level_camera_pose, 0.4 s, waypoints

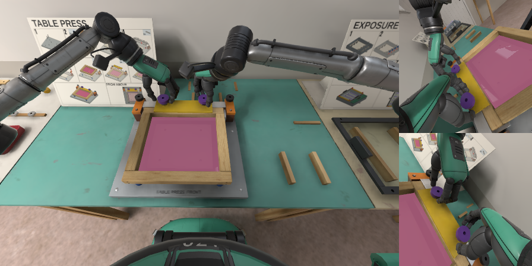R 16 338 383, 1 100 -2, -43 2 90, 43, tips 15 18 124, 24 76 125, 6 76 125, -10 42 57, -22 41 52. L -126 341 387, -2 100 0, -100 -2 5, 43, tips 15 -18 125, 24 -76 125, 6 -75 125, -10 -42 57, -22 -41 52. Base. Head 0 46. Camera 442, 0 82 58, 100 0 0
R504585346501600498457502590043t500500500i500500500m500500500r500500500l500500500 L468585347498600500400498505043t500500500i500500500m500500500r500500500l500500500 B500500500 E500500

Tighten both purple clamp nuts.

R504585346501600499406501535045t500499500i500501500m501502500r500498508l500499505 L469585346499600500425499434045t500501500i500499500m500498500r500501506l500501504
